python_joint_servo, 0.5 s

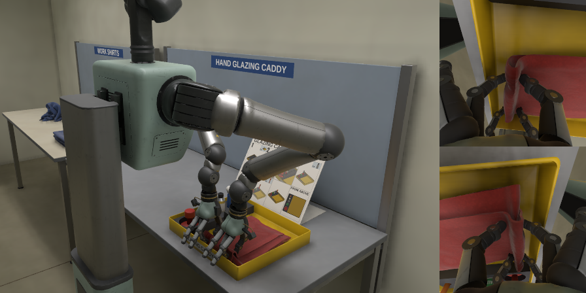R joints 74 33 -126 120 -49 -29 -12, 292 -127 46, -4 11 -99, -100 0 4, 24, tips 0 -20 145, 23 101 130, 0 21 146, -23 101 131. L joints 77 6 -126 110 -51 -22 8, 285 -12 46, -6 -11 -99, 100 0 -6, 19, tips 0 20 145, 23 -99 132, 0 -16 145, -23 -100 131. Torso joints 899. Base. Camera -443 -958 772, 60 74 -30, 78 -63 1
right.servo_j([1.299, 0.576, -2.194, 2.094, -0.858, -0.508, -0.215])
right.gripper.move(0.024)
right.move_thumb(0.000, -0.020, 0.145)
right.move_index(0.023, 0.101, 0.130)
right.move_middle(0.000, 0.021, 0.146)
right.move_ring(-0.023, 0.101, 0.131)
left.servo_j([1.342, 0.100, -2.199, 1.914, -0.890, -0.391, 0.148])
left.gripper.move(0.019)
left.move_thumb(0.000, 0.020, 0.145)
left.move_index(0.023, -0.099, 0.132)
left.move_middle(0.000, -0.016, 0.145)
left.move_ring(-0.023, -0.100, 0.131)
torso.move(0.899)
base.move(0.000, 0.000, 0.000)

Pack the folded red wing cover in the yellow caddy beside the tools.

right.servo_j([1.338, 0.584, -2.176, 2.149, -0.907, -0.499, -0.161])
right.gripper.move(0.040)
right.move_thumb(0.000, -0.029, 0.145)
right.move_index(0.023, 0.102, 0.129)
right.move_middle(0.000, 0.028, 0.147)
right.move_ring(-0.023, 0.102, 0.129)
left.servo_j([1.376, 0.104, -2.172, 1.970, -0.931, -0.387, 0.200])
left.gripper.move(0.053)
left.move_thumb(0.000, 0.030, 0.145)
left.move_index(0.023, -0.102, 0.129)
left.move_middle(0.000, -0.041, 0.146)
left.move_ring(-0.023, -0.102, 0.129)
